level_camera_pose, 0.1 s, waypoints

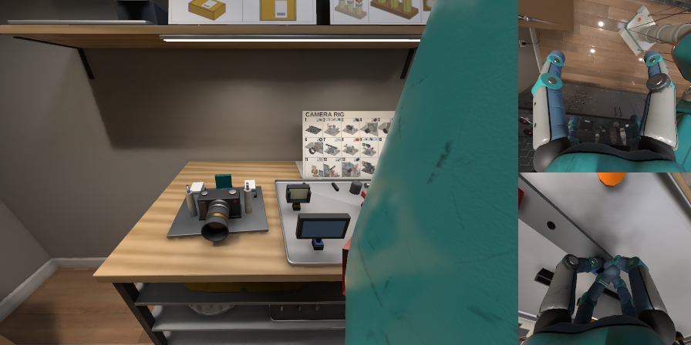R 502 355 370, 0 100 0, -99 0 12, 16, tips 0 -14 121, 8 0 117, 0 15 120, 16 0 101. L -447 -242 -297, 0 100 0, 57 0 82, 126, tips 0 73 123, 73 0 123, 0 -73 123, -73 0 123. Base. Head -55 28. Camera 385, 0 47 88, 100 0 0
R626589343500600500401500512016t500500500i500500500m500500500r500500500 L388439176500600500557500582126t500500500i500500500m500500500r500500500 B500500500 E500500

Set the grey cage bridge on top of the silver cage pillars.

R622573343493600499400493505000t499526480i478499484m497464467r498500505 E503500
